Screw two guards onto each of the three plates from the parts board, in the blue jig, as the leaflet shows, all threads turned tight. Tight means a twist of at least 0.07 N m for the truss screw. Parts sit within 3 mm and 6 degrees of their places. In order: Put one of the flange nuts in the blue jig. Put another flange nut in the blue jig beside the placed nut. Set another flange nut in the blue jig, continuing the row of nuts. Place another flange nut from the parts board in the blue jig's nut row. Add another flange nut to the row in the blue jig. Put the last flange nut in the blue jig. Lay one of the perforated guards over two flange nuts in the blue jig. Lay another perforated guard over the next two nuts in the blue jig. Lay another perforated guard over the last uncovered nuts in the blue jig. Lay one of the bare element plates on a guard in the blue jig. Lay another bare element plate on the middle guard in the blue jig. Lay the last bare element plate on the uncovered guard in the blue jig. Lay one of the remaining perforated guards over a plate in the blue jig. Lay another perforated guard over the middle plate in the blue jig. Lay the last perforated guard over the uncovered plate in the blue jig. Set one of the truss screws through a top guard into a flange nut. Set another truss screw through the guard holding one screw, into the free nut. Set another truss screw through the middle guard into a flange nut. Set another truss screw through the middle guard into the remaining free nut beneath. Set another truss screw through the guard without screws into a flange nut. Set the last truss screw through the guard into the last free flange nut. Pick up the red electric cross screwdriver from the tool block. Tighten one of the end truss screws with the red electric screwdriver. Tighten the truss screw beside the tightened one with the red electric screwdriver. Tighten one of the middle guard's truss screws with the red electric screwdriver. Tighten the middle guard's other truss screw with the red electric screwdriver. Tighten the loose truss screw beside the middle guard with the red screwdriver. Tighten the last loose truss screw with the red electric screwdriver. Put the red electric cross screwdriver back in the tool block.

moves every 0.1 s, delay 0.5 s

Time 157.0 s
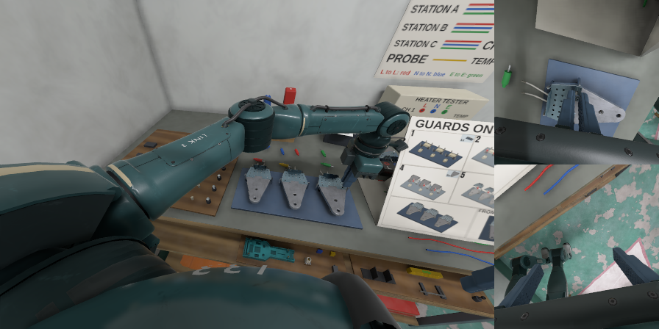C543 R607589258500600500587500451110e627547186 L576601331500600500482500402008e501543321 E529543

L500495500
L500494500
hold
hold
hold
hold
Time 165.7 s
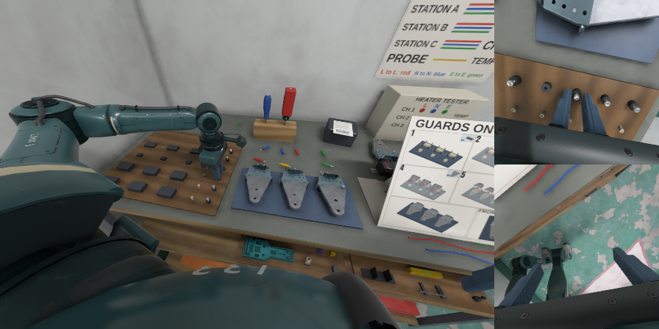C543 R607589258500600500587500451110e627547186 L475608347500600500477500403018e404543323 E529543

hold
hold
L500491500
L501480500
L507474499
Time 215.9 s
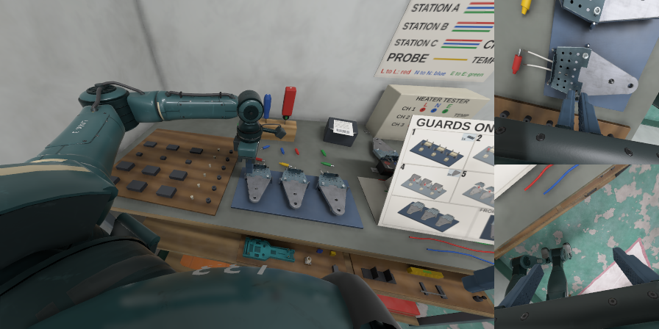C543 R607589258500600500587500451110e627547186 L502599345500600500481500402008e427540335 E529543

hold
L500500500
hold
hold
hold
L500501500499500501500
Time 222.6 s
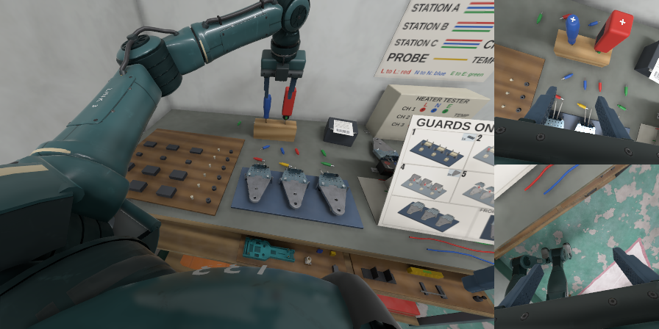C543 R607589258500600500587500451110e627547186 L525553383505594534599500485062e455521336 E529543

L485500501500498500500e486498499 B502496490
L481500502500497500500 B502496489
L478500502500497500500 B503495487
L476500502500497500500 B503494485
L475500501500497500500 B504493484
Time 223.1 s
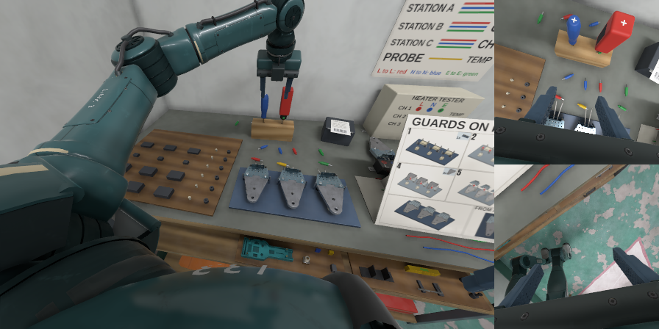C543 R607589258500600500587500451110e626547186 L521553384505594534599500487062e451522337 E529543

L472500501499497500500 B504493483
L469500501499496500500 B504493481
L468500501500496500500 B504492480
L466500500500496500500e473501493 B505491479
L465500499500496501500 B505491478
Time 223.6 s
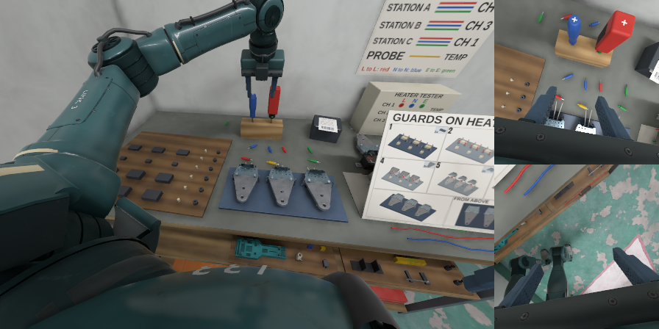C543 R607588258500600500587500451110e627547186 L509553385503594534600500493062e441522336 E529543

L464501499500495501500 B505491477
L463500498500495500500 B505491477
L462500497500495500500 B505491477
L462500496499495500500 B505491477
L462500496499495500500 B506490476
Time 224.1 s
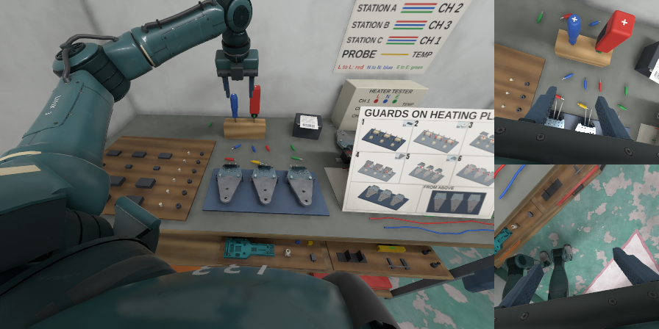C543 R607589258500600500587500451110e626547186 L490553385500594534600500500062e426524333 E529543

L464500495500495500500 B506490476
L464501495500496500500 B505491477
L465500494500496500500 B504491478
L465500494500495500500 B505491479
L468500493499495501500 B505492479
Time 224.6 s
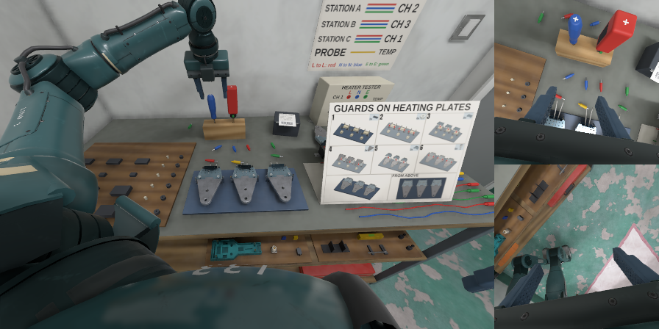C543 R607589258500600500587500451110e627547186 L469553384497594534600500510062e412527327 E529543

L470501494499496501500 B504492480
L471501494500497500500 B504492482
L473500493500497500500 B504493483
L476500493500497500500 B504494484
L478500494500497500500 B503495486
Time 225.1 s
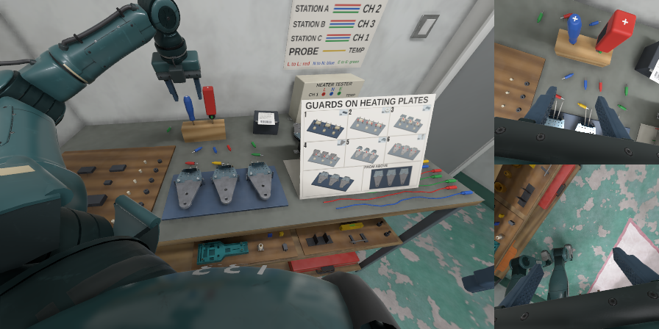C543 R607589258500600500587500451110e626547187 L448553380493594533598500519062e399532318 E529543

L481500495500497500500 B503495488
L484500495500498500500 B502496489
L487500496500498500500 B502496491
L489500497 B502497493
L492500498500499500500 B501498495
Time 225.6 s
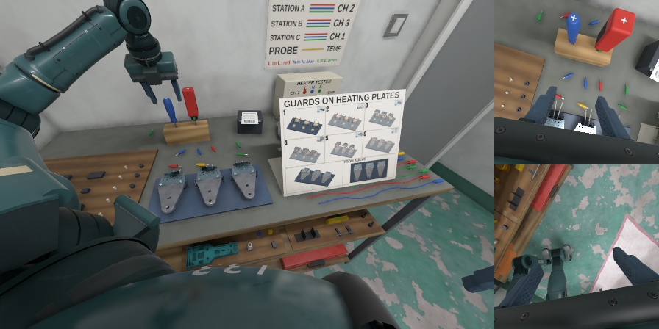C543 R607589258500600500587500451110e627547186 L436553377492594533597500524062e392535311 E529543

L495500499 B500499497
hold
hold
hold
L502500515
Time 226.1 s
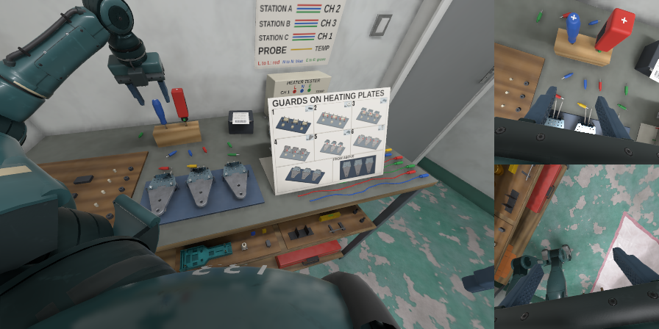C543 R607589258500600500587500451110e626547186 L429553375491594533596500527062e389537307 E529543

L503500531
L505501542
L506501548
L506501550
L505501548
L504502537501500501500
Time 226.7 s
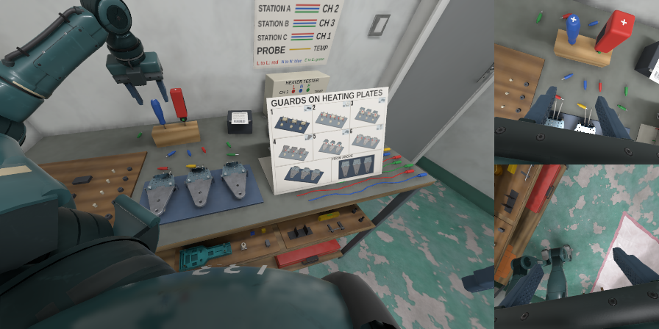C543 R607589258500600500587500451110e627547186 L429553380491594533596500527062e392535311 E529543

L503503523
L501502511
L500501504
hold
hold
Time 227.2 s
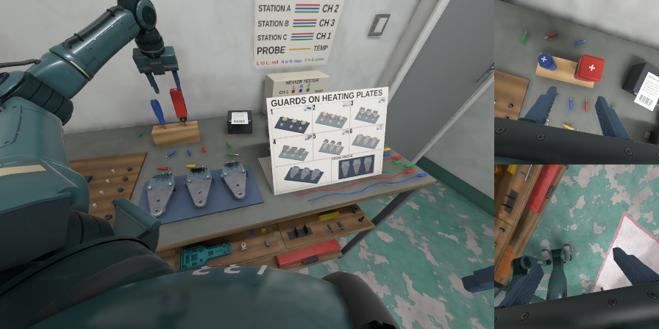C543 R607589258500600500587500451110e627547186 L432554405491594532596500527062e408530325 E529543

L500509502500501500500
L500519505500502500500e497503498
L500523507
L499522508
L498520507
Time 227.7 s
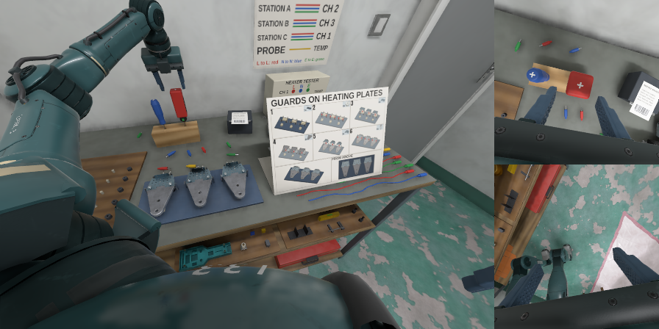C543 R607589258500600500587500451110e627547186 L433555409491594533596500527062e411530326 E529543

L498516506
L499508503
L500502501
L500500500
L500500500500500500468
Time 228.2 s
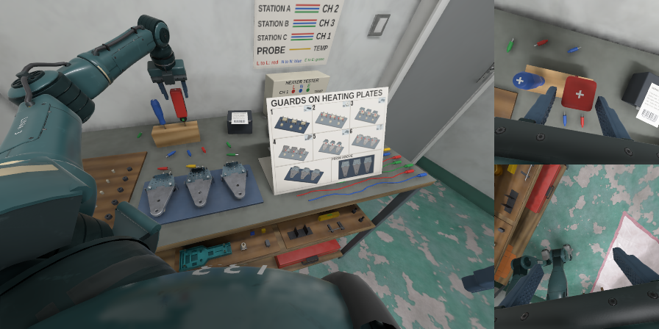C543 R607589258500600500587500451110e627547186 L432566413491594533597500526062e411533327 E529543

hold
hold
hold
hold
hold
hold
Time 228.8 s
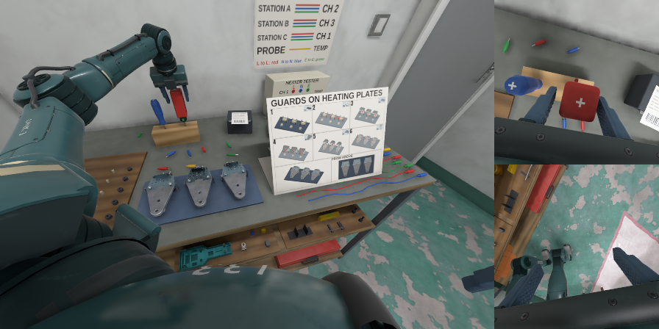C543 R607589258500600500587500451110e627547186 L432568414491594533597500526050e411534327 E529543

hold
L500486500
L500472500
L501462499
L501460497
L504467486
L508477472500501500500
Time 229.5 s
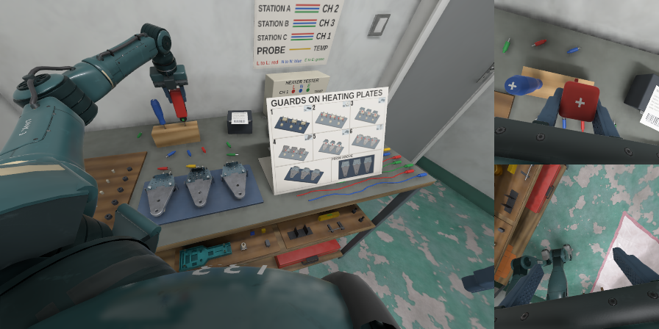C543 R607589258500600500587500451110e627547186 L432568414491594533597500526042e411533327 E529543

L511488461501501500500
L512496454
L510500450e471508478
L507501449500501499500e472506476
L503501448e474509476
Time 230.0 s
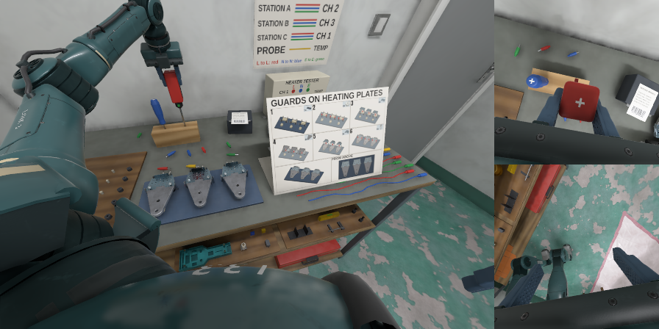C543 R607589258500600500587500451110e627547186 L433550409491594533597500525042e411528326 E529543

L498501449
L493501450
L489501452
L490500463
L493500476500500500500
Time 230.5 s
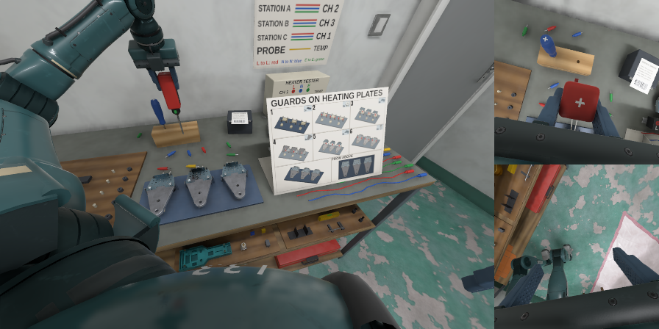C543 R607589258500600500587500451110e627547186 L438548384492593535597500524042e396533314 E529543

L495501482
L495500482
L495500482
Re501500500 L493499476e490501481
Re501500500 L489499464e485499468
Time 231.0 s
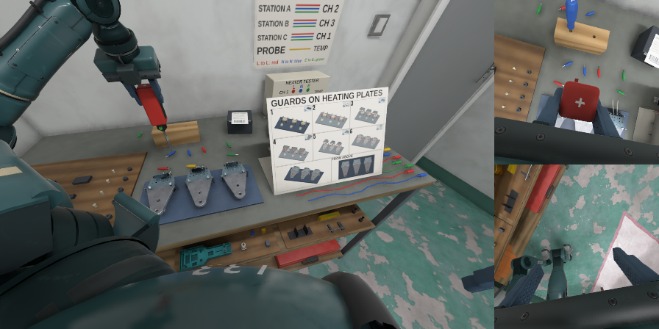C543 R607589258500600500587500451110e627547186 L433548360492593535597500524042e386538303 E529543

L486501456e483499458
L486504456e484499452
L490509466e487494451
L495515481e492493461
L498514493e496492474
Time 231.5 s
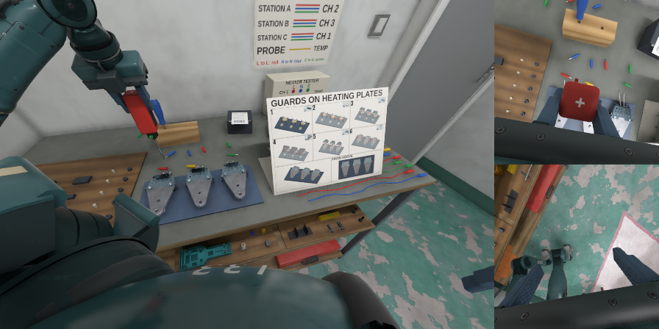C543 R607589258500600500587500451110e627547186 L429549348492593535597500524042e381540292 E529543

L499507498e498497488
hold
hold
hold
L499504501
